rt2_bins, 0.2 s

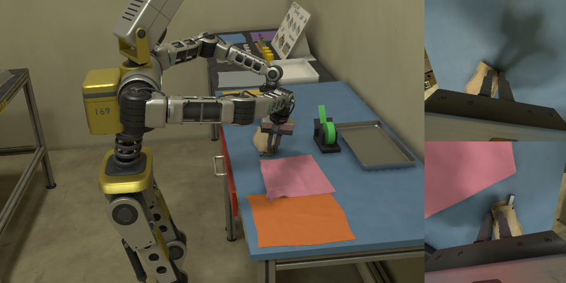R 482 83 901, -14 17 -98, -98 9 16, 14. L 498 271 901, -16 -17 -97, 99 0 -16, 14. Base. Camera 198 -1479 1713, 4 90 -44, 100 -7 -6

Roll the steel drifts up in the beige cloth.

0 128 128 128 128 128 128 222 128 128 129 128 128 128 224 128 128 128
